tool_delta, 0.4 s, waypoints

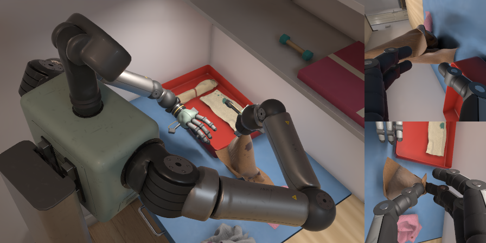R 217 1044 976, 2 78 62, 60 -50 62, 0, tips 0 -11 145, 23 19 146, 0 7 146, -23 20 146. L 105 1227 1072, 70 27 -66, -4 94 33, 40, tips 0 29 145, 23 -28 147, 0 -28 147, -23 -65 145. Base. Camera 1349, 0 73 69, 100 -1 0

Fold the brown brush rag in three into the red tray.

R500500500500500500499t500503499i500500500m500493496r500500500 L500499511499500500499i500500500m500500500r500494499 B500500500
